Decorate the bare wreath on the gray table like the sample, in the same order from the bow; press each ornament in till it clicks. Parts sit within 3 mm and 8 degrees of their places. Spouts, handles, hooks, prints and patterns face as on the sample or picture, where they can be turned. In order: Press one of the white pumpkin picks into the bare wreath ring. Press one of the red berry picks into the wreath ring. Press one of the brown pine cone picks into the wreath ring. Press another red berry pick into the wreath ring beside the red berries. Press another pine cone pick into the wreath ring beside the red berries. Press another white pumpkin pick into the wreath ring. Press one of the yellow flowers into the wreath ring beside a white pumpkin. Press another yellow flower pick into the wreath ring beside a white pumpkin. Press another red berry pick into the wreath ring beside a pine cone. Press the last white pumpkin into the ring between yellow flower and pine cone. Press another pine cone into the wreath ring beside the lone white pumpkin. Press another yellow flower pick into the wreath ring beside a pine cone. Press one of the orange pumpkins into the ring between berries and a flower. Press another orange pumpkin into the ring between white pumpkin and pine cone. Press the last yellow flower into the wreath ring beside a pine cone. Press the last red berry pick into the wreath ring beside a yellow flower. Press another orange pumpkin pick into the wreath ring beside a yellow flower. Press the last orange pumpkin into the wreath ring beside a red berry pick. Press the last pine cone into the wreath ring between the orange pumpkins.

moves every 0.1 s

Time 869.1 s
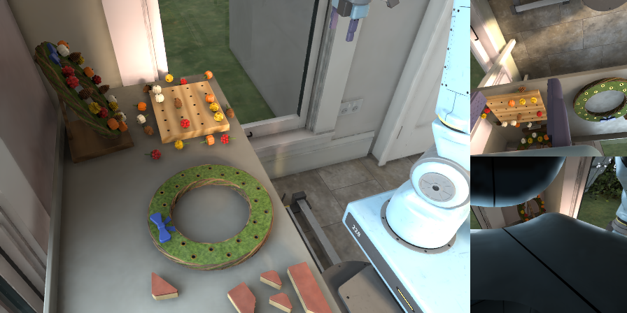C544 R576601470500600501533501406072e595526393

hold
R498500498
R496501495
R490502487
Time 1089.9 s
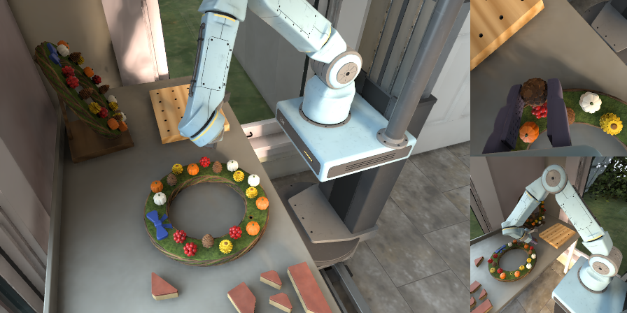C544 R490651428512574566598500482026e505554448

R527503446e502515468
R527503447e505516466
R528505447e507517464
R528507446e509520462
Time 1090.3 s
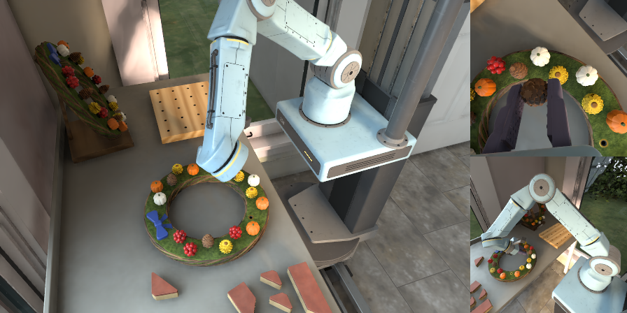C544 R502653404512574566598500482026e507561433

R527510447e510523461
R527512449e511525462
R522515457
R517518468
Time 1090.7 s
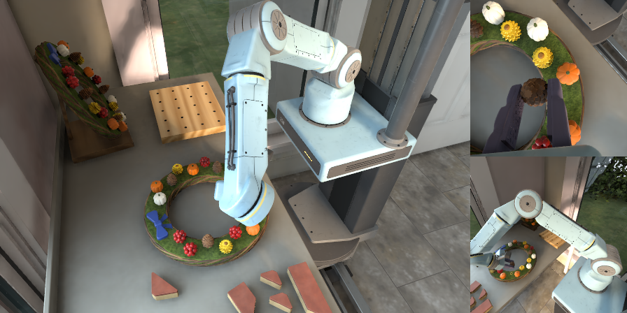C544 R512658385512574567598500482026e512572417

R510516482
R504510493
R500505499
hold
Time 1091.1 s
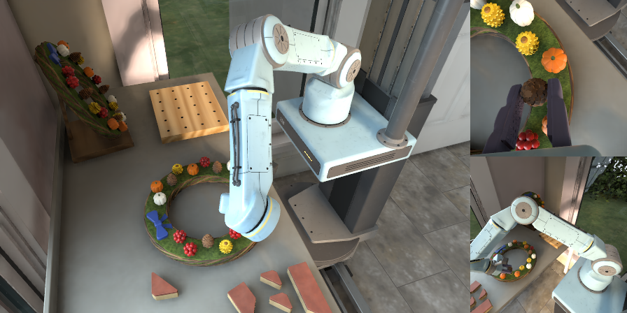C544 R514663380512574566598500482026e513577412

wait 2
R499501499
R499503498
R499505499
R499505499
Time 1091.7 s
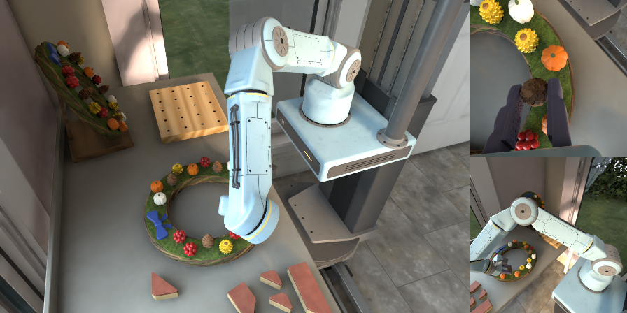C544 R514664379512574566598500482026e513578411

R499505500
R500506500
R500506500
R500506500
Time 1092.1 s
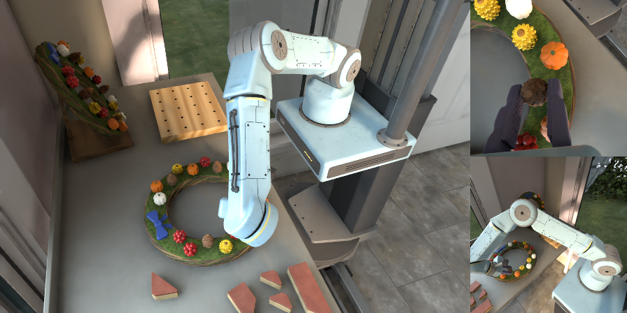C544 R514666379512574566598500482026e512580411

R500506500
R500506500
R500505500
R500505500
